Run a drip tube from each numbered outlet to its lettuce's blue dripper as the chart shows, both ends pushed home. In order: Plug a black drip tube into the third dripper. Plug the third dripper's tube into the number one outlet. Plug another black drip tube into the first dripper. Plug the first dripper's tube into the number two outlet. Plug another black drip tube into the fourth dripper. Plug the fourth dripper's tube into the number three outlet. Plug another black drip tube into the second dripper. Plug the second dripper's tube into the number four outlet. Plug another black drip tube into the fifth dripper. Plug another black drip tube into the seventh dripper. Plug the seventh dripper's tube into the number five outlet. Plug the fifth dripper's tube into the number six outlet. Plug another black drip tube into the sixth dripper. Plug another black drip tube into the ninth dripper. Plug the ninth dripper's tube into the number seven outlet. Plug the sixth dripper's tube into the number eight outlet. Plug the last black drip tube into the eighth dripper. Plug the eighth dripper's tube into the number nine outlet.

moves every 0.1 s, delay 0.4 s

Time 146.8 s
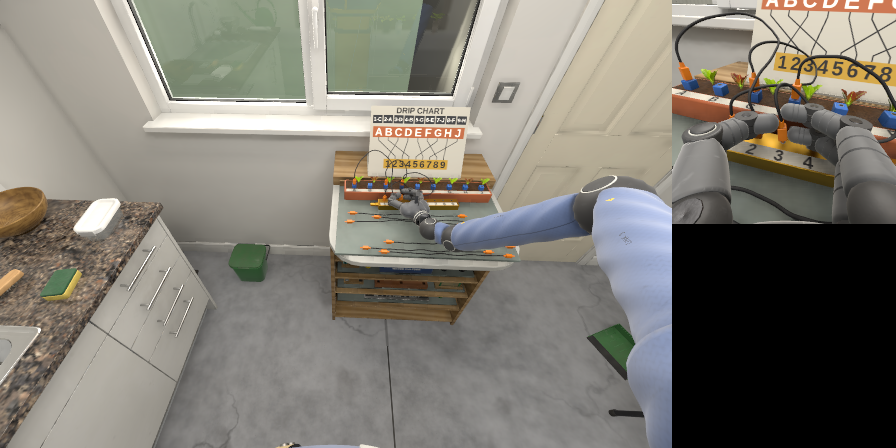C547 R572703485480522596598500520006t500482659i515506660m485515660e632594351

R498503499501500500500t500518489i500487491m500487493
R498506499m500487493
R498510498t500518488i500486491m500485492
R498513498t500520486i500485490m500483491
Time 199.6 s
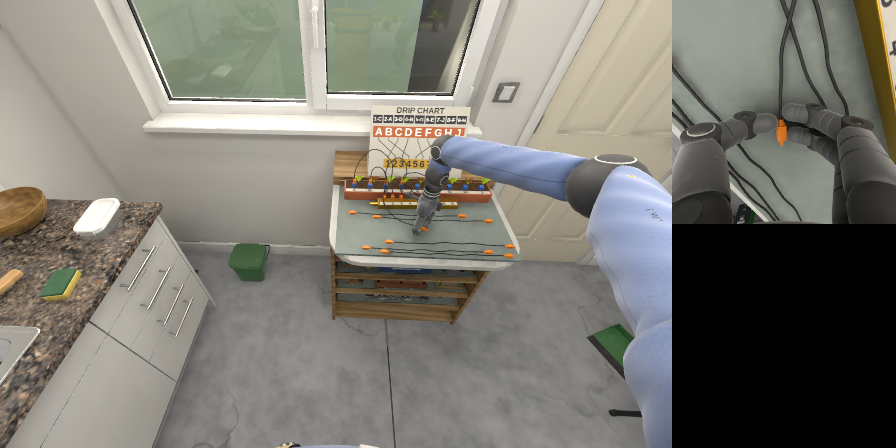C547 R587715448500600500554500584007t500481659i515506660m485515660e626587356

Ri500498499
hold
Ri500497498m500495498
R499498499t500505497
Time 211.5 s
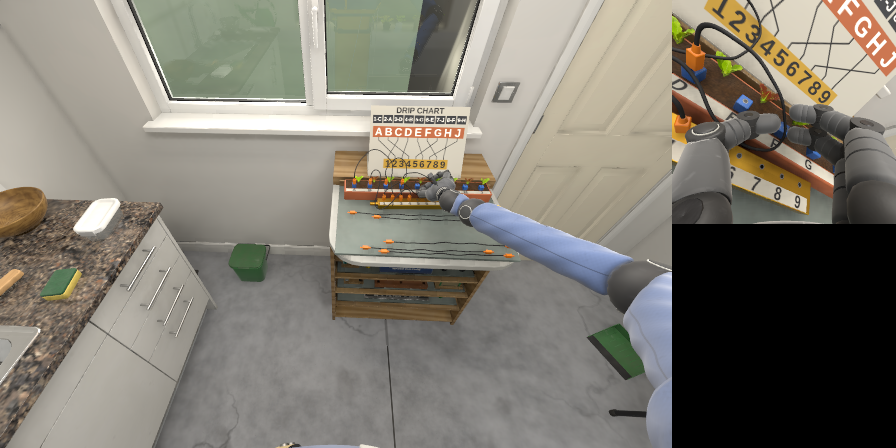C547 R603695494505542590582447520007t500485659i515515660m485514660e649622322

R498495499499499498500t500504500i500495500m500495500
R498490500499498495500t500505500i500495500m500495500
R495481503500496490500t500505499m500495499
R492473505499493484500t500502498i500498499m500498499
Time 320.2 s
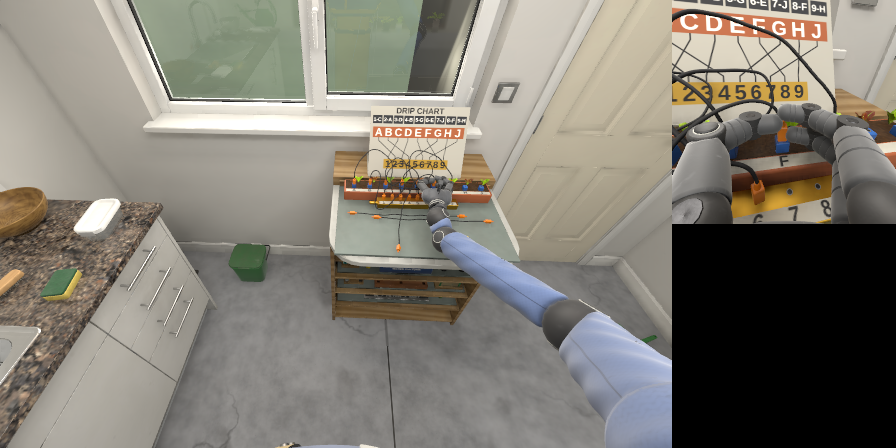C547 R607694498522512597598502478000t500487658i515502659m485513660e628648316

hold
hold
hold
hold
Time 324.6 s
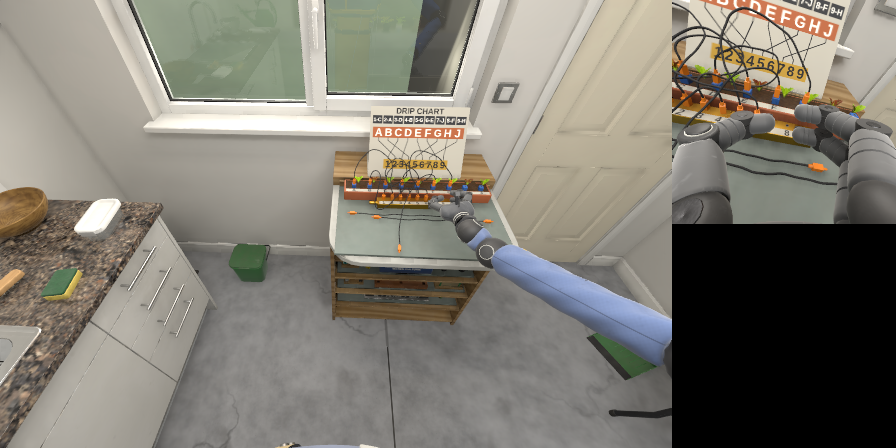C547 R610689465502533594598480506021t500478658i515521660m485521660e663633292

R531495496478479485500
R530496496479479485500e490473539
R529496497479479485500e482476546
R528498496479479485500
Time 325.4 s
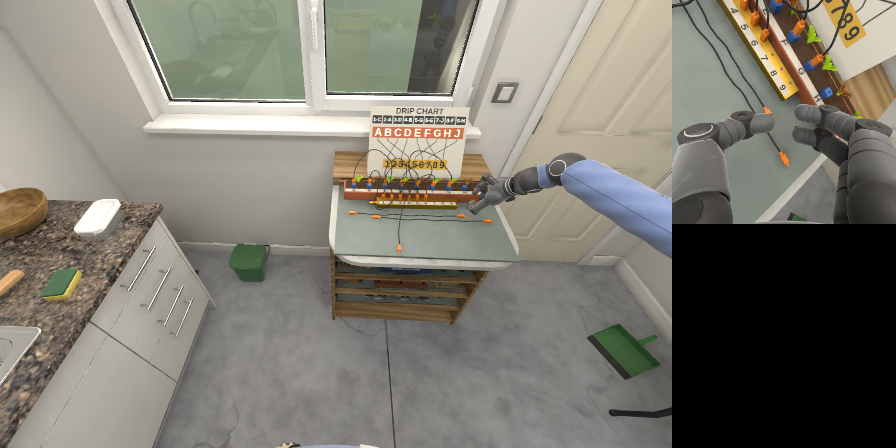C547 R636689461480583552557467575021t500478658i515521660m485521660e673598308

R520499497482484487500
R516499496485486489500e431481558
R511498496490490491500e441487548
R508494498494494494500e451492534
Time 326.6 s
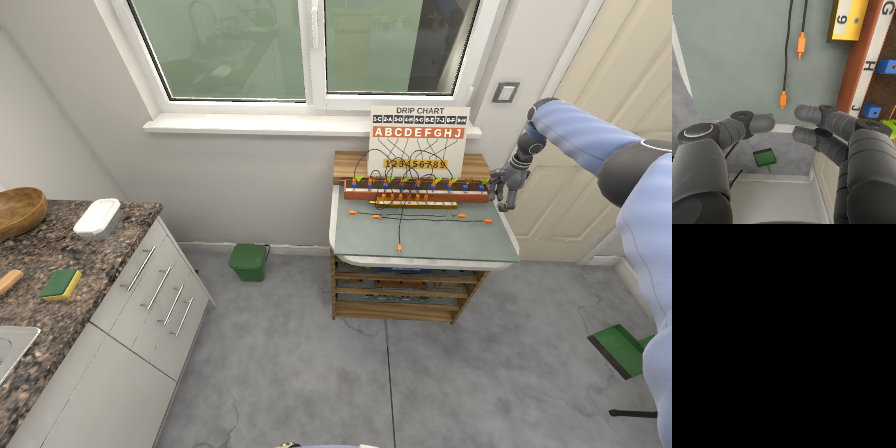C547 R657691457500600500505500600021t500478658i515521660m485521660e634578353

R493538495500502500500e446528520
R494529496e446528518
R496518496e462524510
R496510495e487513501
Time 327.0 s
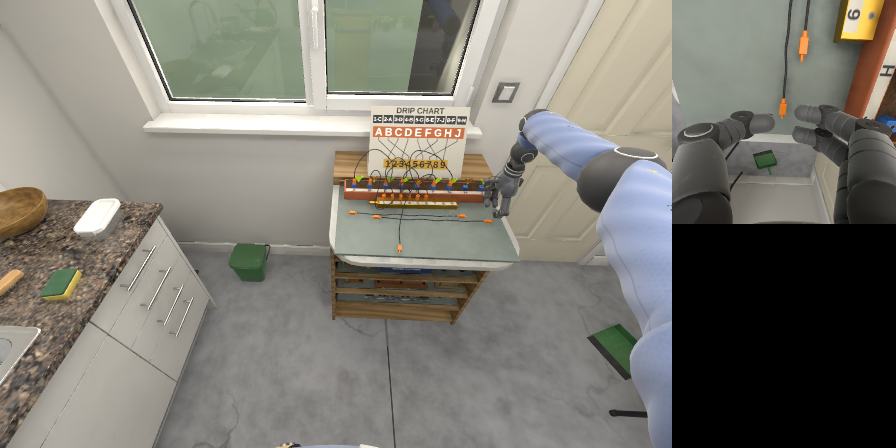C547 R655702457501600500506500600021t500478658i515521660m485521660e629583355

R499504493e504504497
Re505502497
R498498493
hold
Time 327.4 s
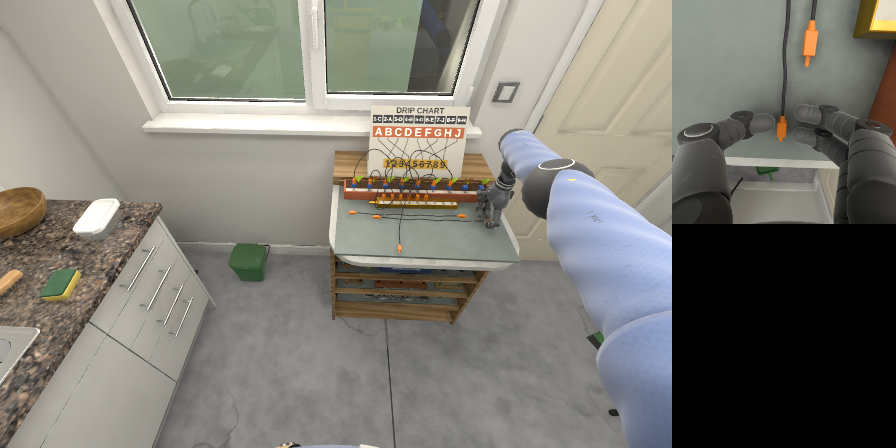C547 R655715458500600499507501600021t500478658i515521660m485521660e610593361

hold
R495497494t500504500i500495500m500495500e500503499
R494498494e503501499
Rt500504500i500495500m500495500
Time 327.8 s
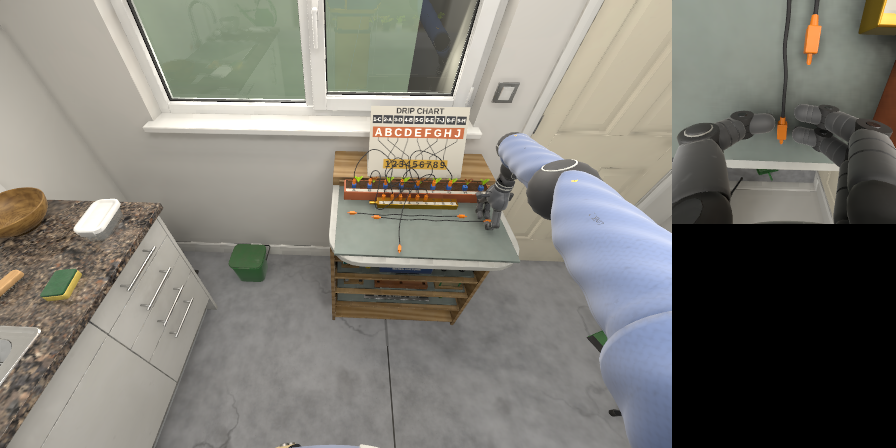C547 R654716458500600500507500600021t500478658i515521660m485521660e612593361

Rt500503500i500495500m500495500
Rt500503500i500495500m500495500
Rt500503500i500495500m500495500
Rt500499500i500495500m500499500
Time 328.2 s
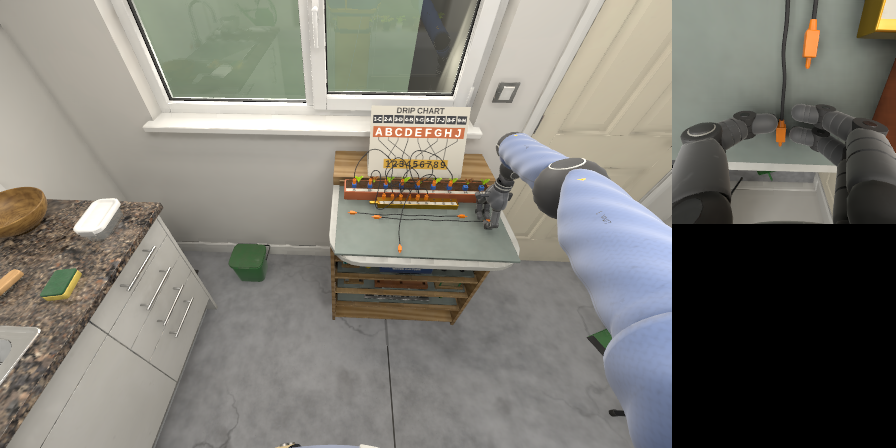C547 R654716458501600500507500600014t500481658i515517660m485518660e615592360

Ri500495500m500501500
R497495493i500495500e499502500
R497492493i500495500e506496499
R498487493i500495500e509492498
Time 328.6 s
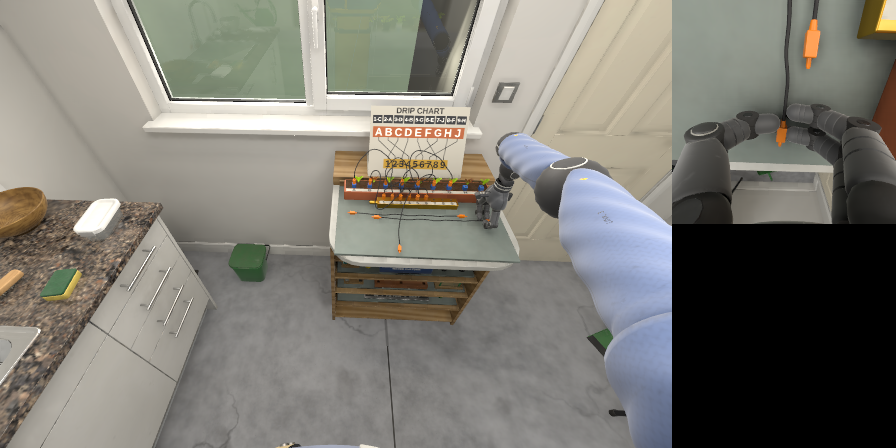C547 R654716458500600500507500600006t500484659i515512660m485513660e615591360

R498483494t500503499i500499499m500498499e507492499
R498481495t500507497i500497497m500495498e503494500
R497485495
R498490495i500498499
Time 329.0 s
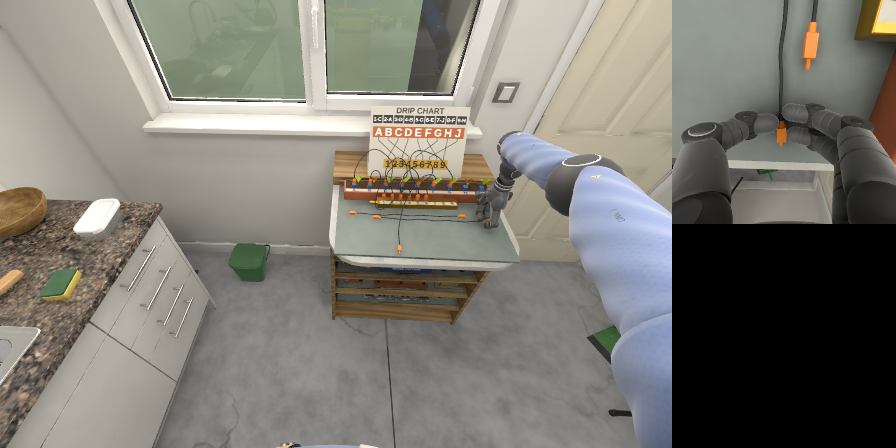C547 R654715457501600500507500600006t500482659i515506660m485514660e619589359

Rt500504498
R498498496i500498499
Rt500505498m500495498
hold
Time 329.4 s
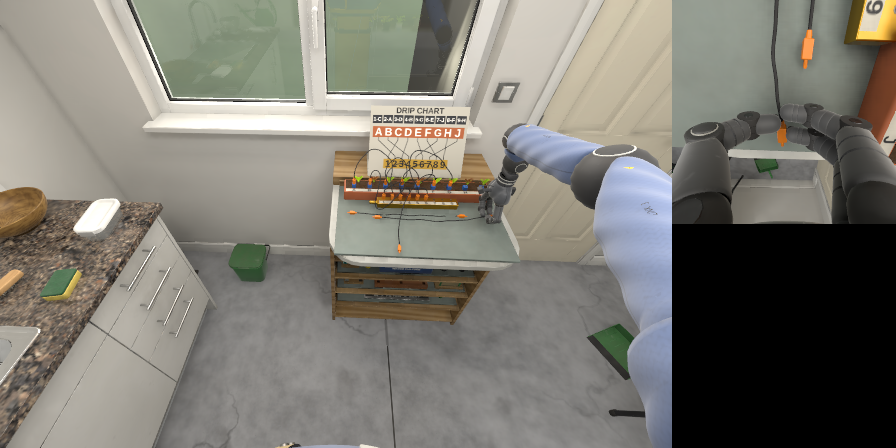C547 R653709457501600500507500600002t500485658i515505659m485513660e626582357

Ri500497498
R498498495
R498498494t500505497i500496498m500494498
hold
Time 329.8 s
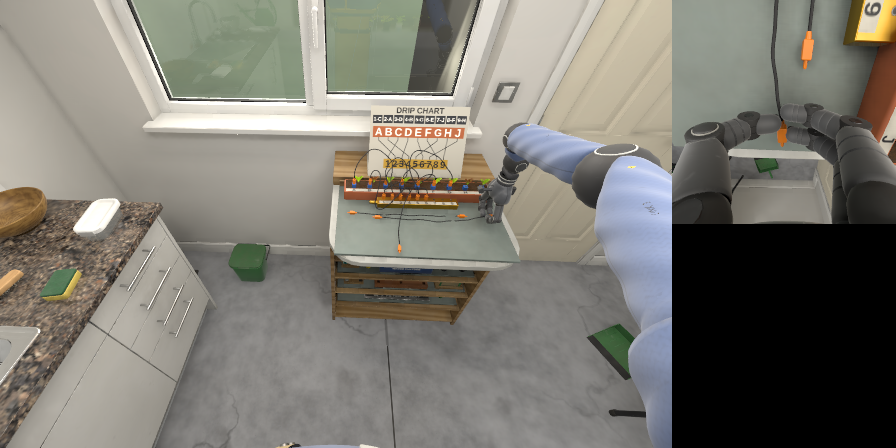C547 R653709457500600500507500600001t500485658i515505659m485513660e627582357

Rt500506497
hold
Ri500496498m500494497
R498498495501501500500t500507497m500493497
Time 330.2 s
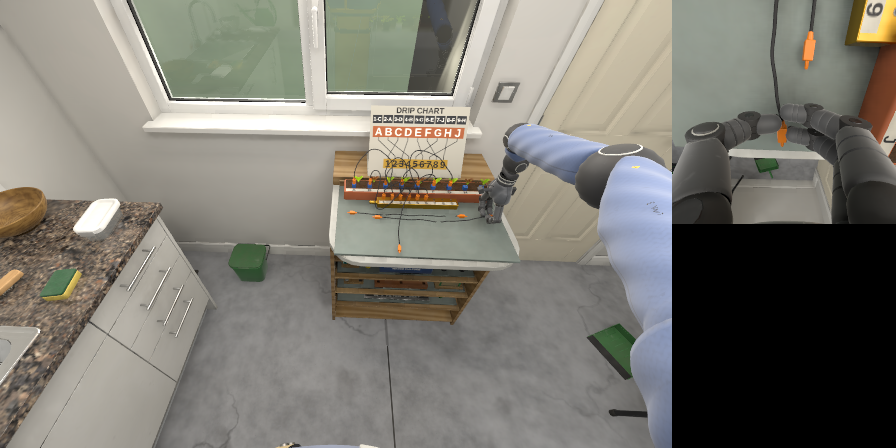C547 R653709457501600500507500600001t500485658i515504659m485513660e628582356

R500498492503503502500
R502497490505505505500i500496498
R504496486507507508500t500508496i500495498m500492497
R505495485509508509500t500509495i500494497m500491496
R506494483509509509500i500493496
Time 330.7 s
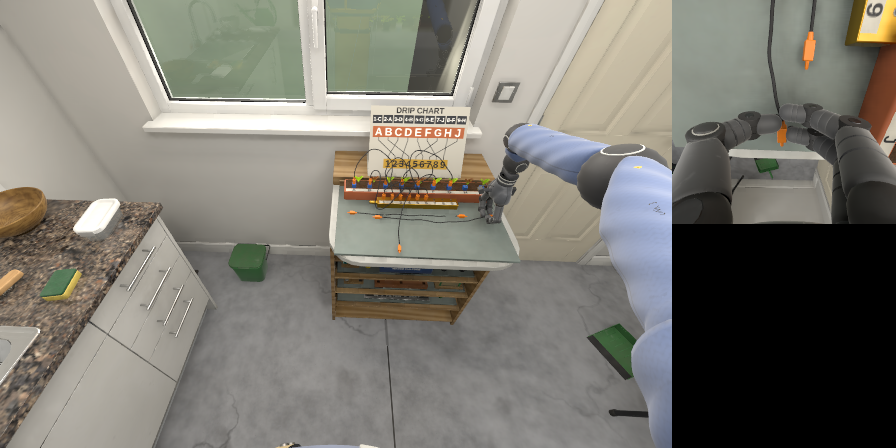C547 R653709456500600500507500600000t500486658i515504659m485513660e630581355

R505494480510510510500t500510495m500490496
R506494477511510512500
R508493474511510512500
R509492473511511513500t500510494m500490495
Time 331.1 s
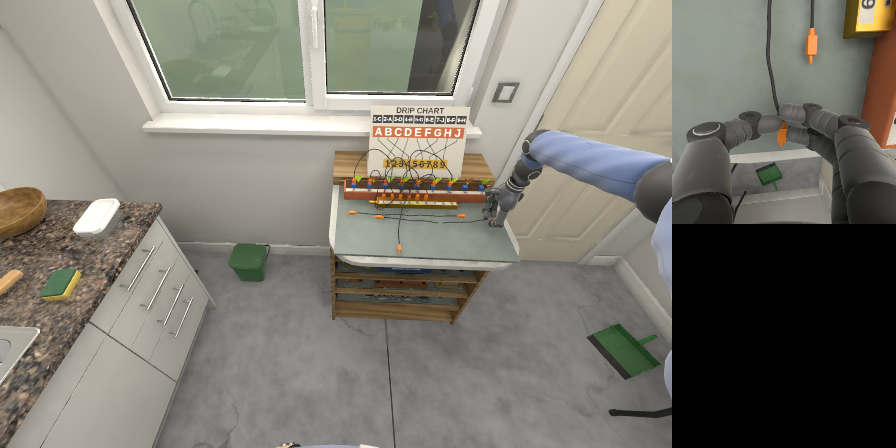C547 R655708452492599510517491598000t500486658i515503660m485513660e649580342

R511492469512511513500
R513491465513512514500
R515490462513512514500e532502432
R521486461514513515500e529495433
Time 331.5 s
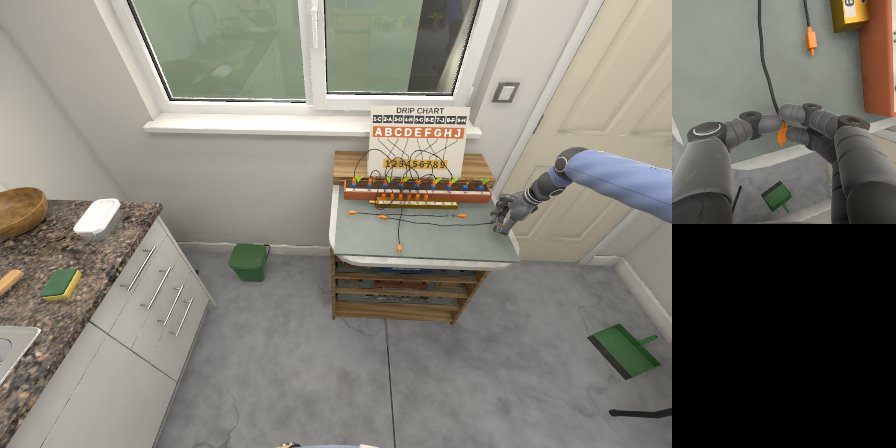C547 R657706444481595526533481592000t500487659i515503660m485513661e670582319

R526480463516514517500e525490434
R533474468516515517500e520489443
R537470478516514516500
R532472493515513515500
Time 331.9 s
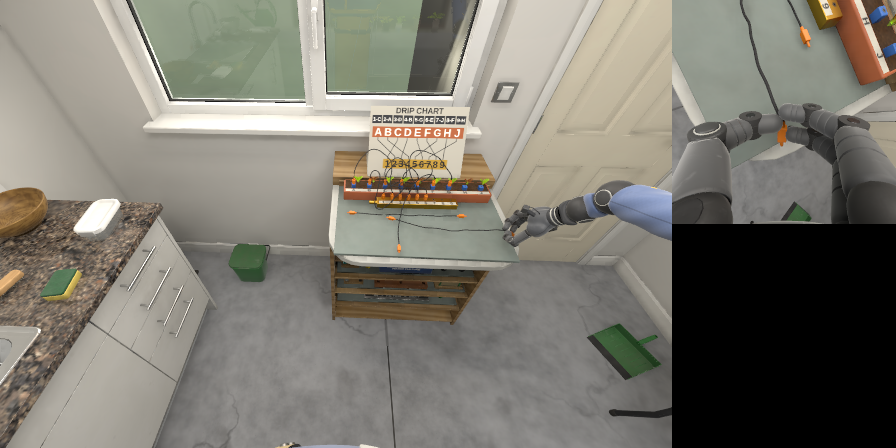C547 R662704431471584546553474581000t500487659i515503660m485513661e686583291

R522476507515513515500
R506483523514513515500
R493489535514513514500
R482494544513513513500
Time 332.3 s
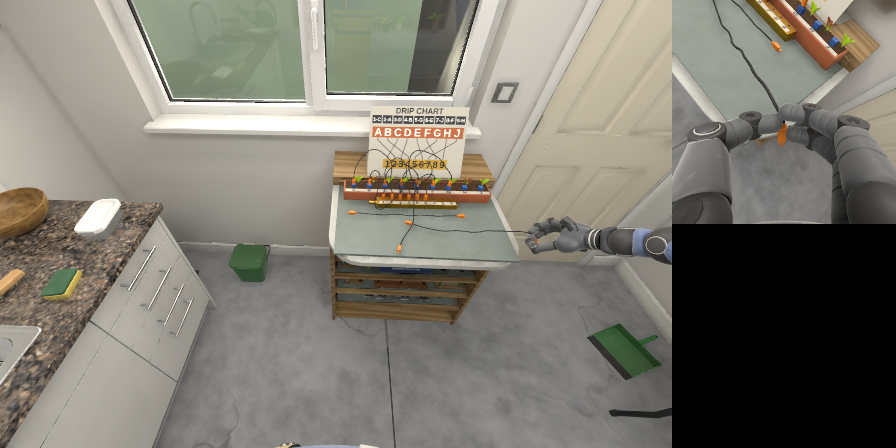C547 R676693420466564569574473561000t500487659i515503659m485513661e695577266

R476497549513512512500
R473498552513512512500e476547537
R473498552512512511500e472549538
R473497552511512511500e467559532
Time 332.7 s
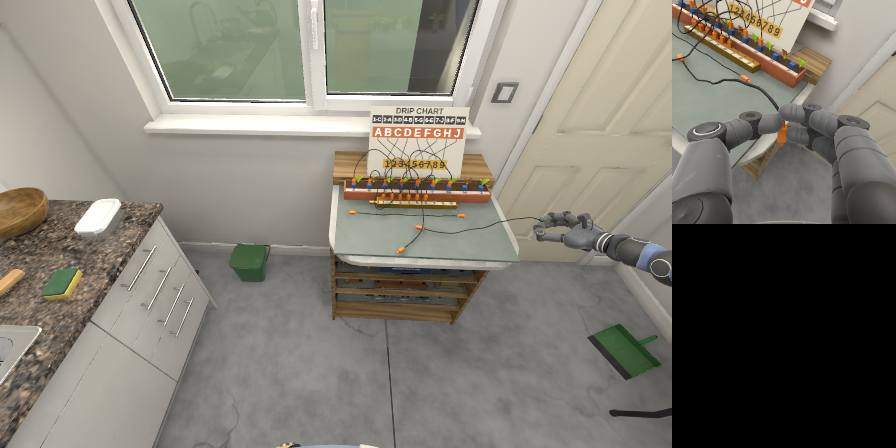C547 R680685429470543585589481541000t500487659i515503659m485513661e694582265

R473499551511512511500e461564531
R476500551510510509500e455562534
R480500552508508507500e452553538
R484503551505506505500e450547540
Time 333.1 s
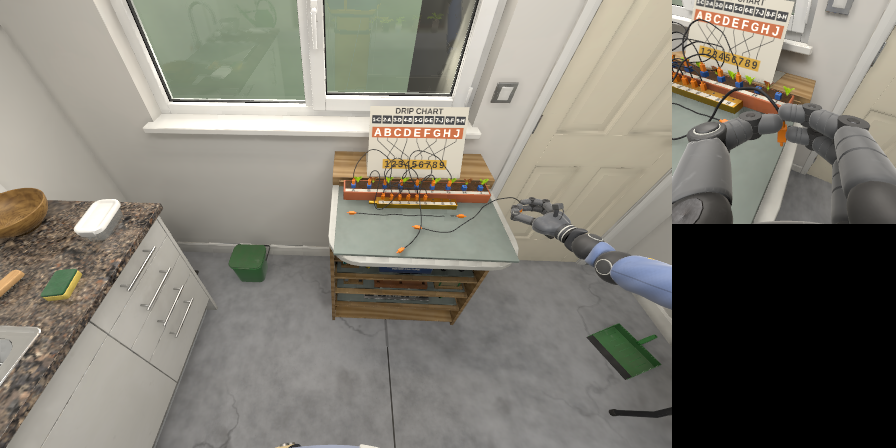C547 R670684451479523595597492524000t500487659i515503659m485513661e686600278

R487504548503504503500e449541539
R492505540e453532535
R494505531e459523531
R496504520e470515524
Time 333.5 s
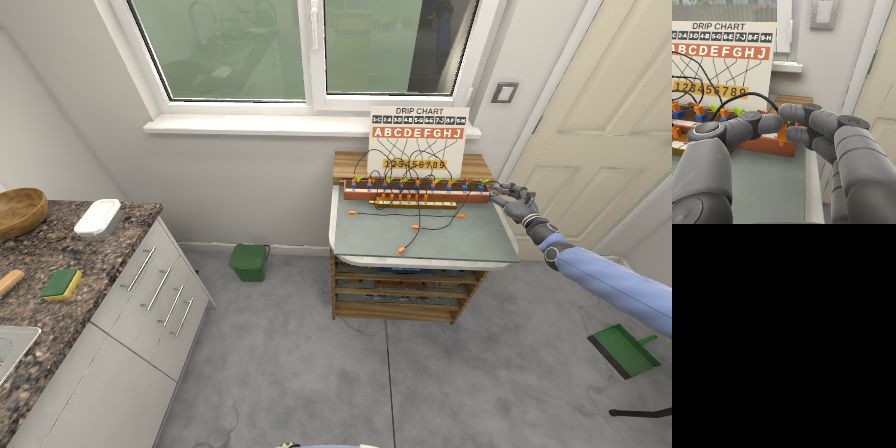C547 R661684474489507599599503510000t500487659i515503659m485513661e670623291

R497502510e480509516
R498500503
hold
hold
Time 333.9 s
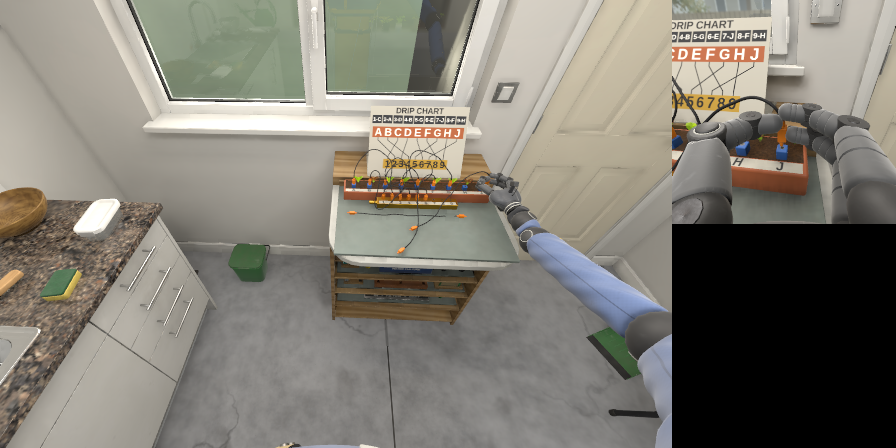C547 R658686492492504600600506508000t500487659i515503659m485513661e652636304

hold
hold
hold
R500497500
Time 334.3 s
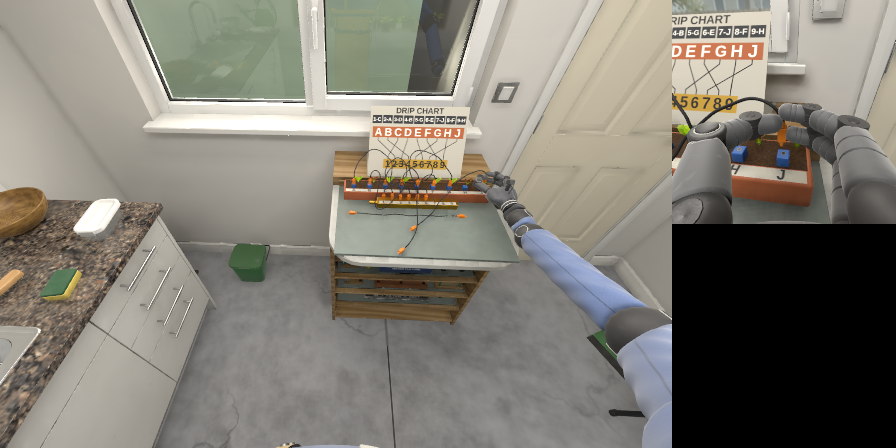C547 R657687495492505600600506507000t500487659i515503659m485513661e648638307

R500497501
hold
hold
hold
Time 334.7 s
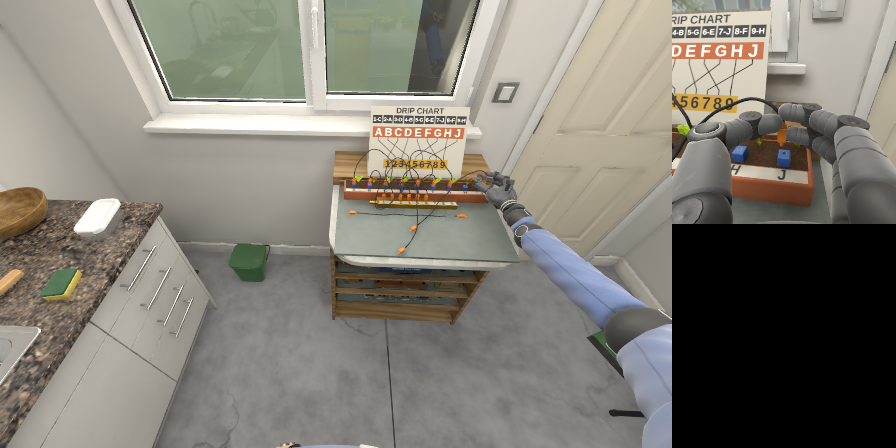C547 R657687495493505600600506507000t500487659i515503659m485513661e648638307

R500501497501499498500t500512493i500492495m500488494
R500505495502497497500t500516490i500489493m500485492
R500506496502496498500i500488493
R500505498502497498500t500516489i500488492
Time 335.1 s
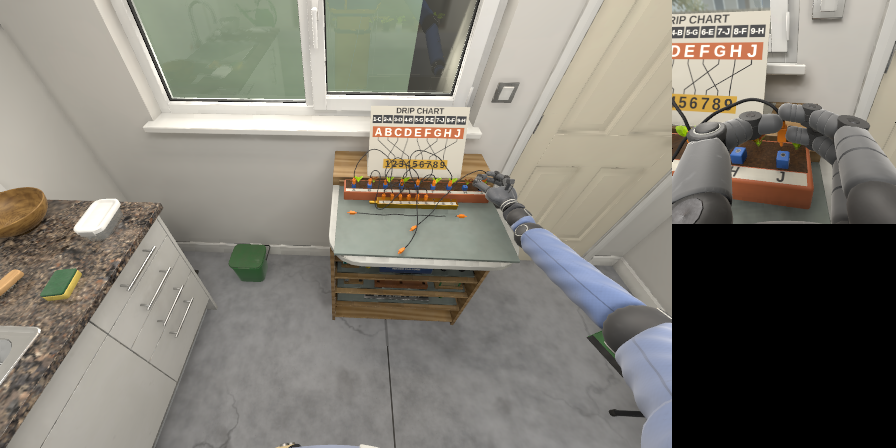C547 R657687495493505600600506507000t500487659i515503659m485513661e648638308

R499504500m500485492
R498503501
R499501501
R498500499
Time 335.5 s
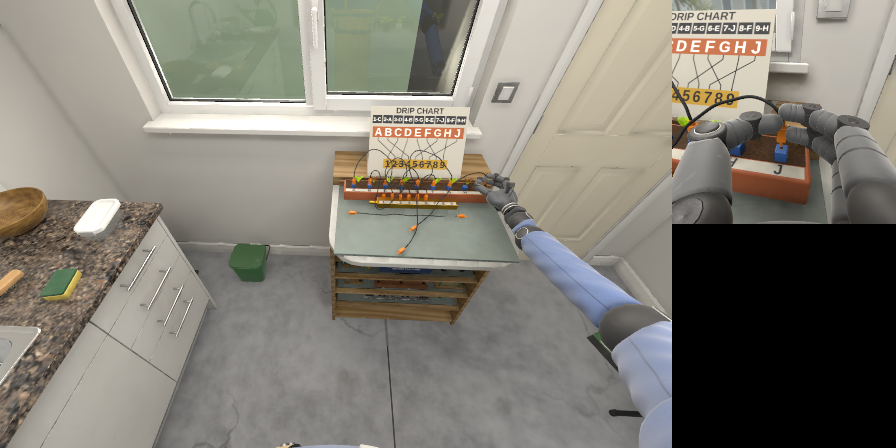C547 R658690494488503599599503511000t500487659i515503659m485512660e647638309

R499500498
hold
hold
R498498500498500499500t500519487i500486491m500483490
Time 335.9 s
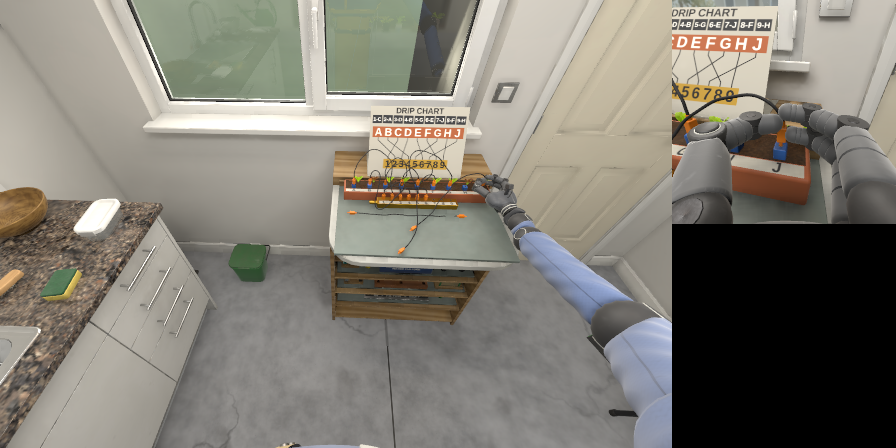C547 R658691495488502599599501512000t500487659i515503659m485512660e644639311

R498498500495500497500t500521485i500484489m500481489
R498497501494500496500t500522484i500483488m500480488
R498498500494500497500
R498501499
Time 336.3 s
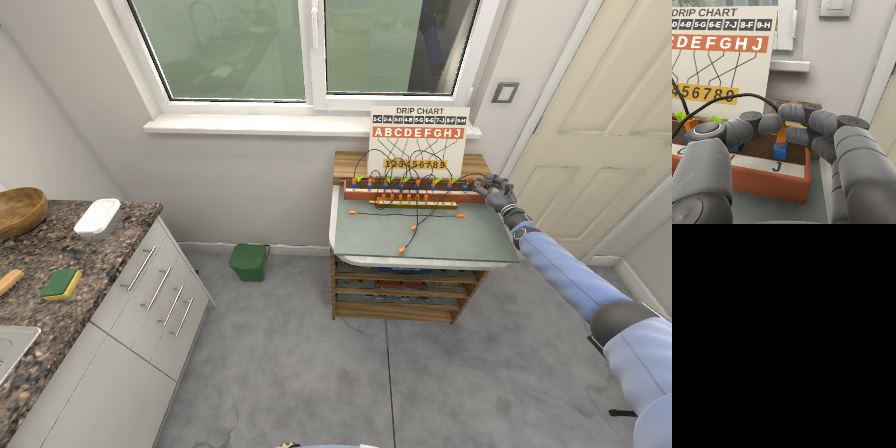C547 R658691495488502599599501512000t500487659i515503659m485512660e644639311

R498504499
R498508499
R498511498
R498512498
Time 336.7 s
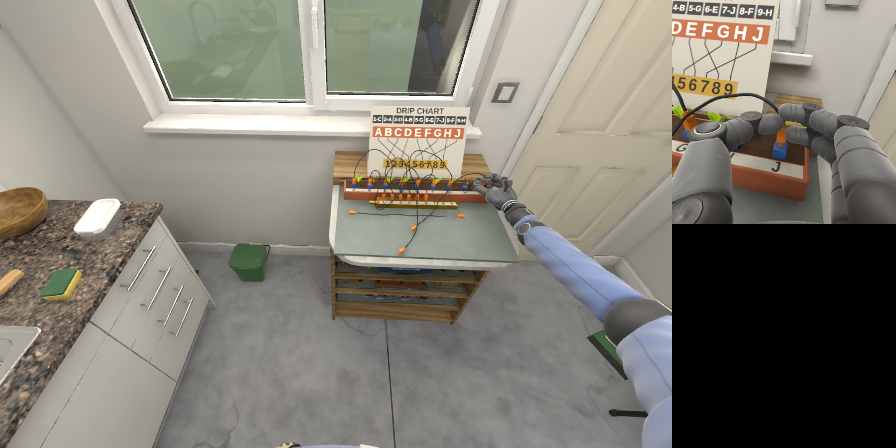C547 R657691496488511599599498512000t500487659i515503659m485512660e648635310

R499515498
R499515498499500500500
R499513497
R499508497
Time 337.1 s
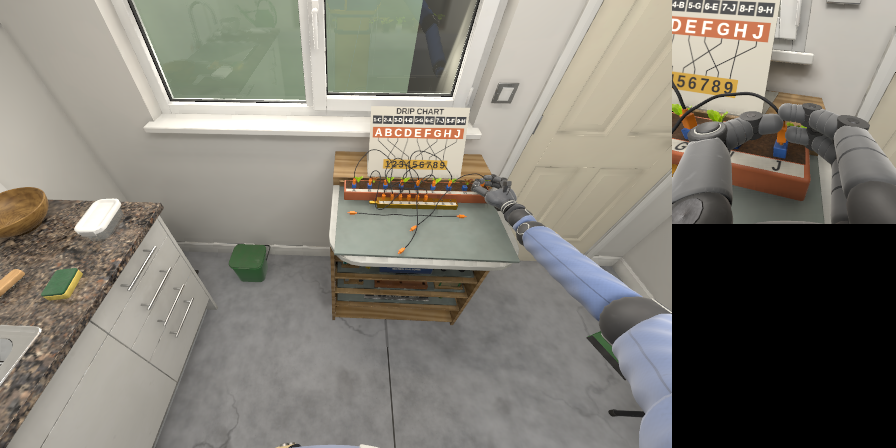C547 R658693497488510599599498512000t500487659i515503659m485512660e647636312

R499503497
R499502497
hold
R498502497
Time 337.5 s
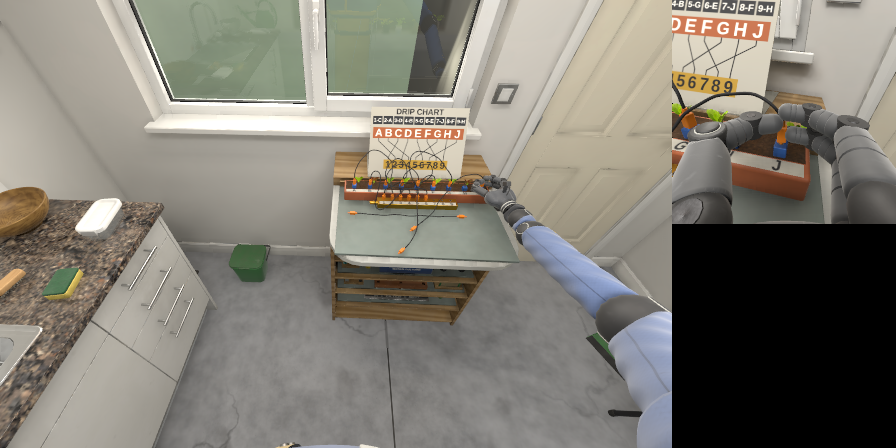C547 R658693498488511599599498512000t500487659i515503659m485512660e647636314

hold
R498502498i500483489
R498501498t500515489i500491493m500487492
R498500498t500502496i500506498m500499497
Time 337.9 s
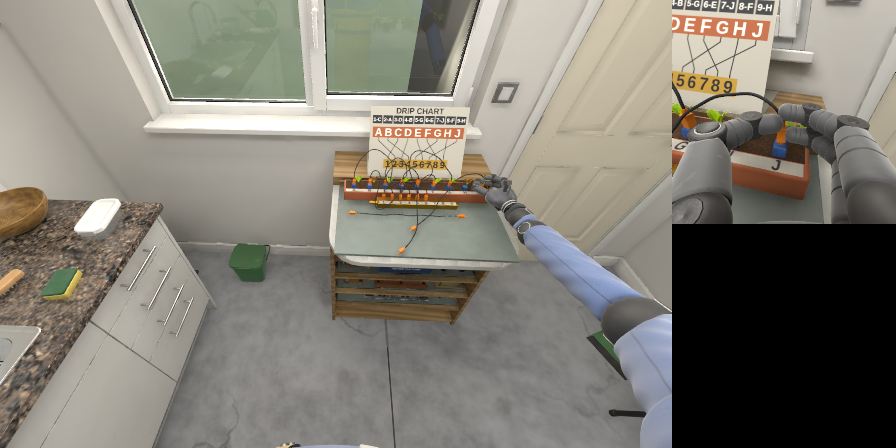C547 R657693497488512599599498512000t500487659i515503659m485512660e648636312

Rt500492500i500516501m500507500
R499500498t500490501i500517501m500508500
Rt500490502i500513502m500508501
Ri500505500m500503500
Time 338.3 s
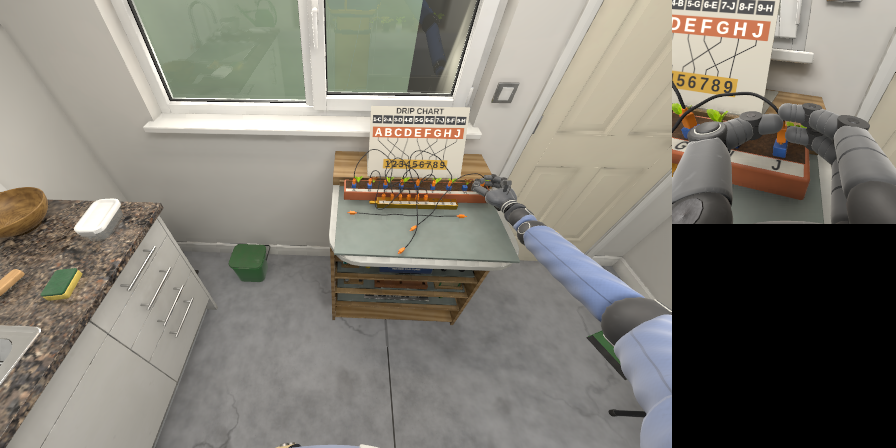C547 R657693496488512599599498512000t500487658i515503659m485512660e648636311

Rt500499500i500501500
Rt500502500
Rt500502500
hold
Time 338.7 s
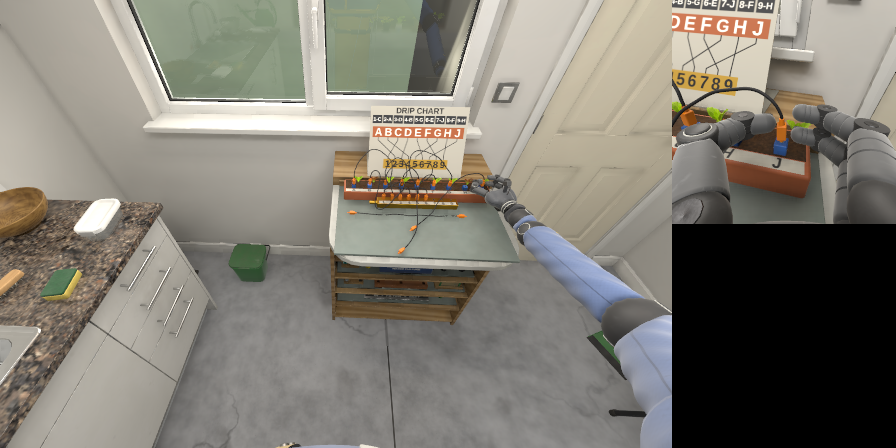C547 R657693496488512599599498512020t500477659i515520660m485521660e648636311

R498497498e497496507
R497496496e500496504
R498495496500500499500e499499502
hold
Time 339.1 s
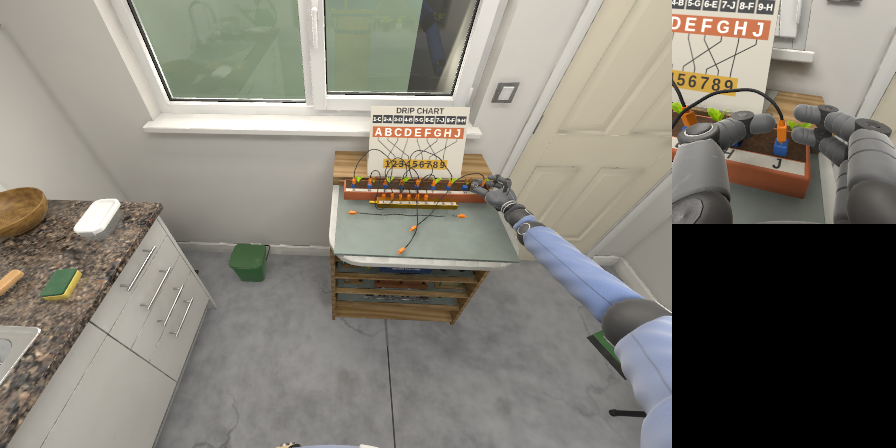C547 R657693496488511599599498512020t500478659i515520660m485520660e648636310

hold
hold
Rt500505500i500496500m500495500
R499498499500500501500
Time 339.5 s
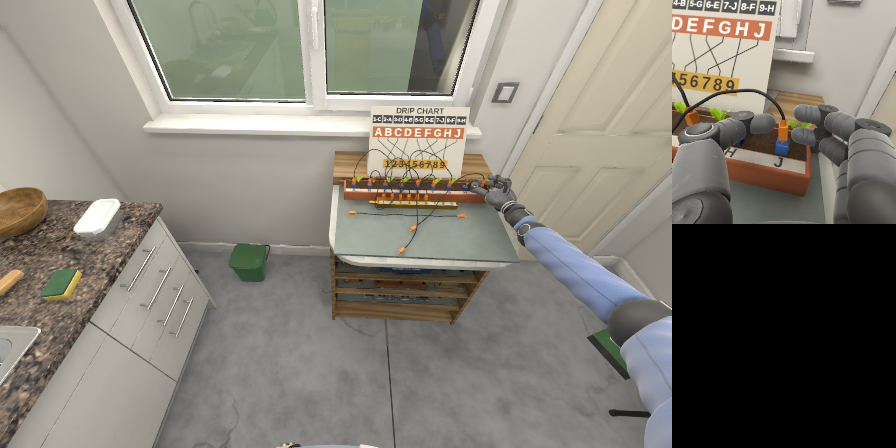C547 R657693495488512599599497512020t500478659i515520660m485520660e649635309

Rt500504500i500496500m500495500
Rt500503500i500495500m500495500
Rt500503500m500495500
R498497499t500504500i500495500m500501500
Rt500499499i500495500
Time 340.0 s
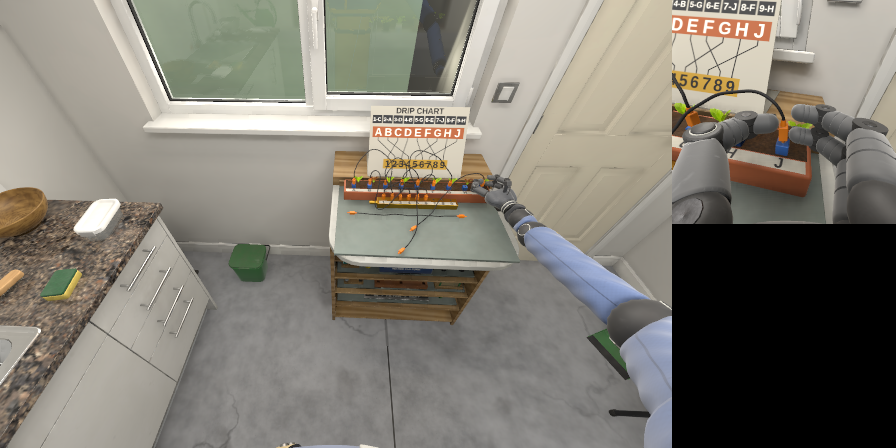C547 R657693495488512599599498512012t500483659i515517660m485516660e649635309

Rt500498499i500495500m500501499
Ri500495500
Rt500504499i500499499m500496499
Rt500509496i500498497m500494497
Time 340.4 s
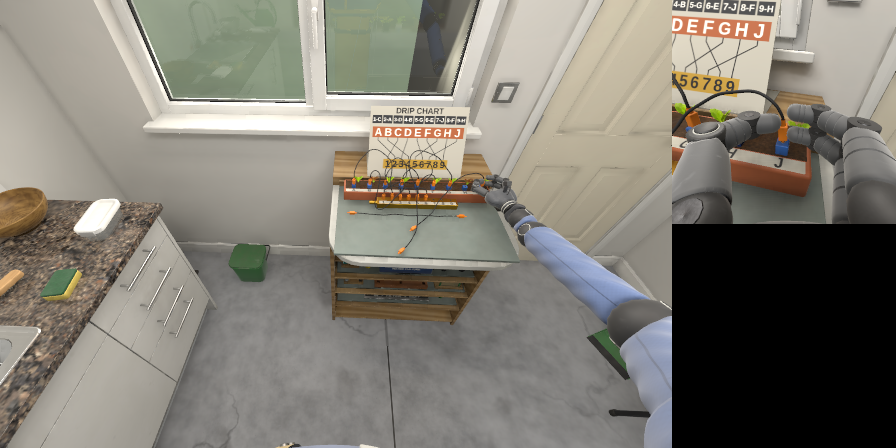C547 R656692495488512599599498512006t500485659i515512660m485515661e649635309

Rt500511495i500496496m500492496
Rt500508495m500492496
Rt500508496
R499498499t500511494i500495498m500489496
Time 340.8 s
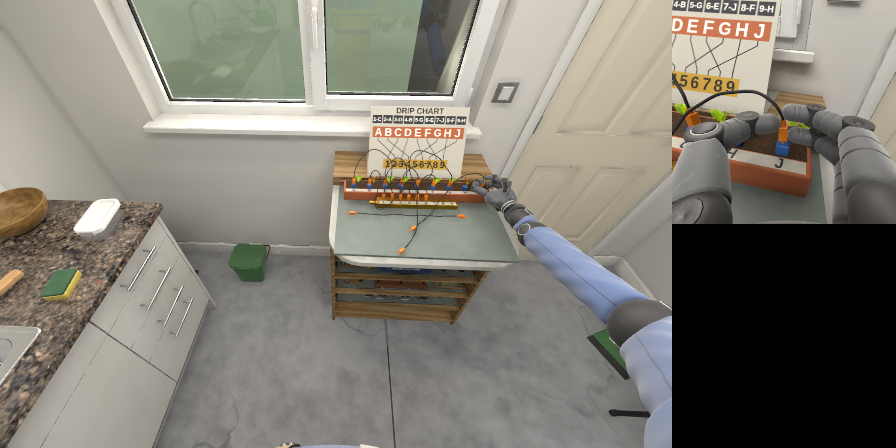C547 R656692495488512599599498512004t500485658i515507659m485515660e649635309

R500500499t500517489i500489494m500484492
R500503499t500520486i500487492m500480490
R500507498t500521485i500487492m500480489
R500511498i500487492m500479489
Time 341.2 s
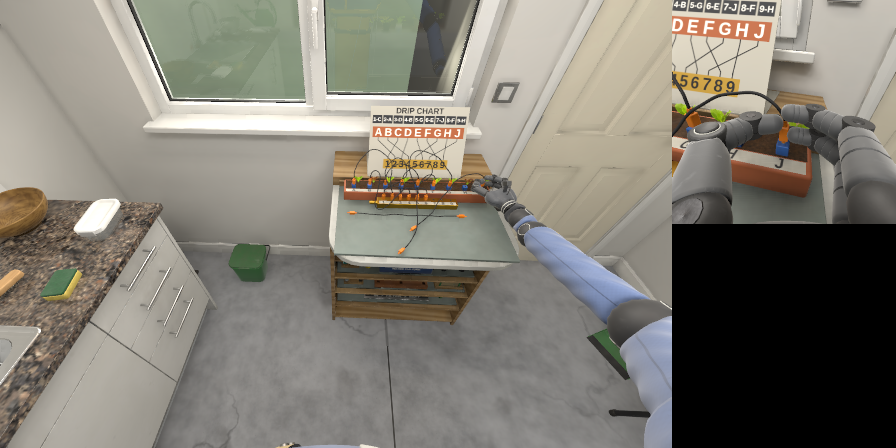C547 R656692495488512599599498512001t500487658i515506657m485515660e649635309

R500514499t500522484
R499515499
R500515499
R500510499
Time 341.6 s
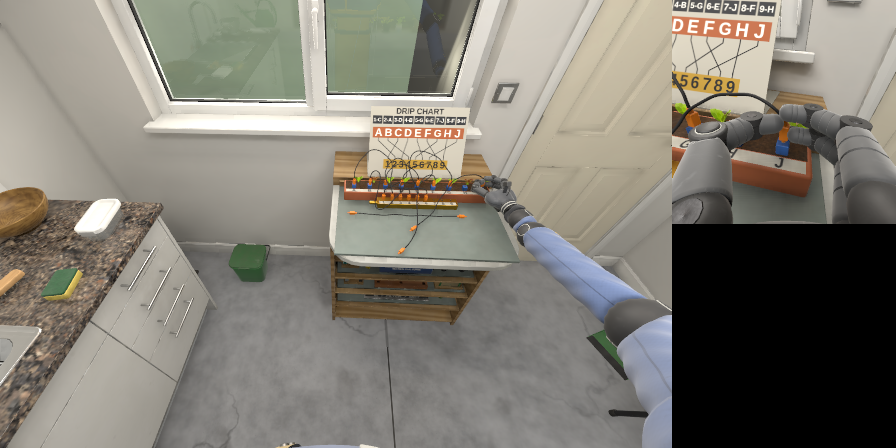C547 R657693496488511599599498512000t500488658i515504657m485515660e649635311

R500504499
R500498499
R500497499500500499500
hold
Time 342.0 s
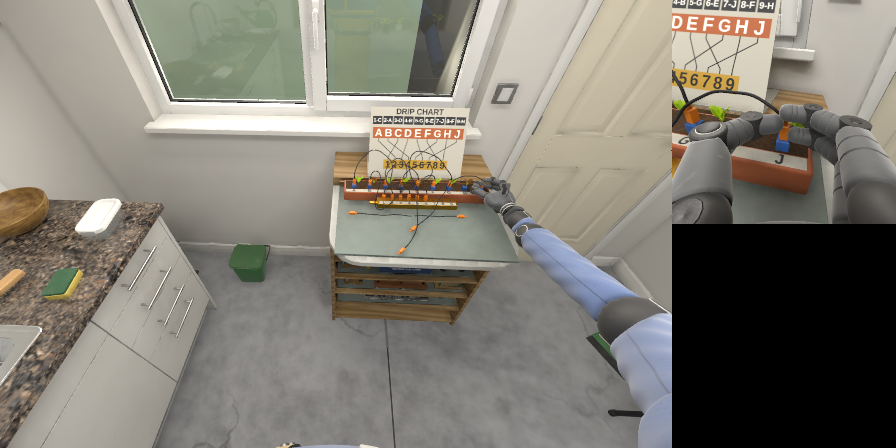C547 R657695496488511599599498512000t500488658i515504658m485515660e647636313

hold
R498496498500500500500
hold
hold
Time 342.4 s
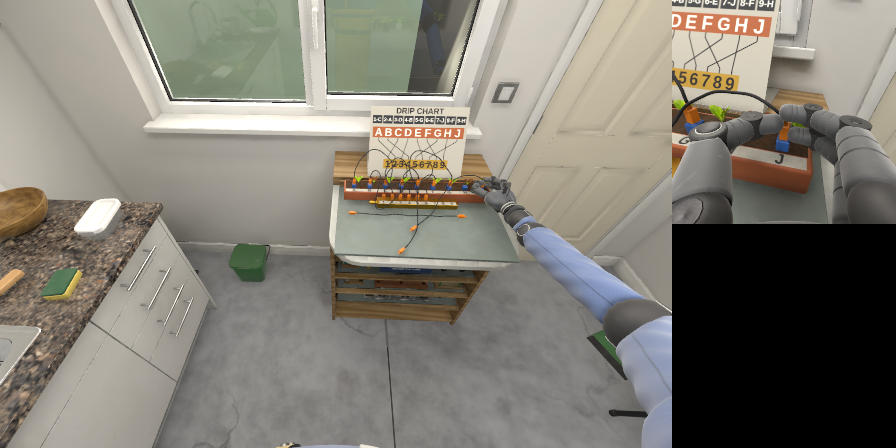C547 R657694495488512599599498512000t500488659i515504658m485515660e648636310

hold
hold
Rt500519485i500489492m500480489
Rt500508493i500500497m500490494
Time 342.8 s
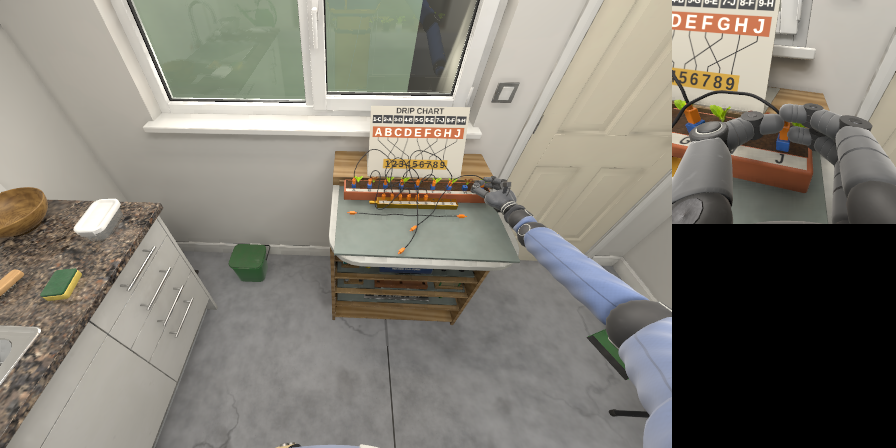C547 R656694495488513598599499512000t500488659i515504658m485515661e649635309

Rt500494498i500512501m500501498
Rt500489500i500516502m500506499
Rt500488501i500515503m500507500
Rt500493502i500508502
Rm500502501
Rt500501500
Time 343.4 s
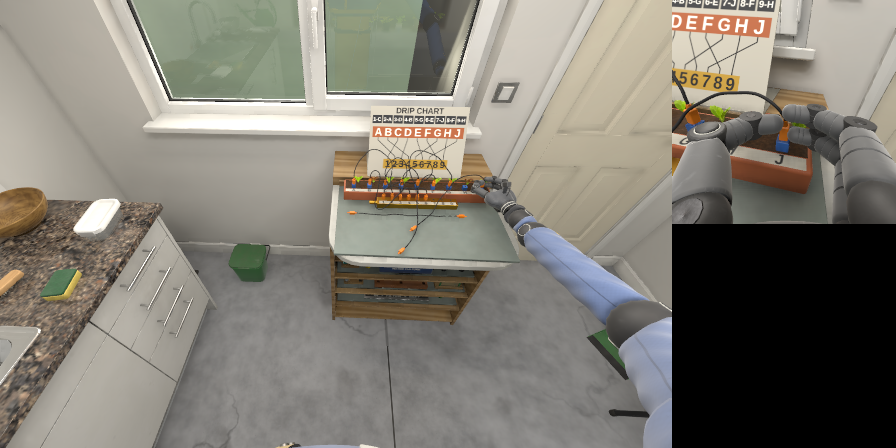C547 R656694495488513598599499512005t500486657i515510658m485516659e649636309

R500498498m500499500
R500497495501500499500
R501496488
R502494480
R504493470
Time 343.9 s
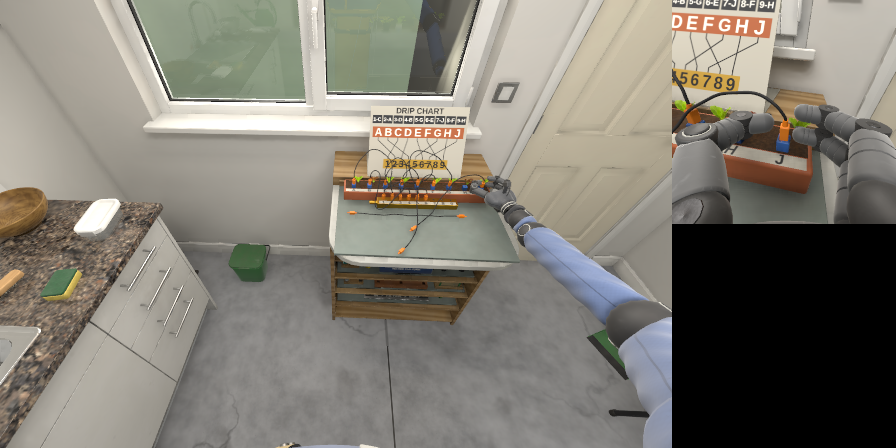C547 R656694495488512598599498512022t500477659i515521660m485522660e649636309

R503493461
R502493455499499500500e528494462
R499494453497497500500e531486463
R491493457493493499500e532476468
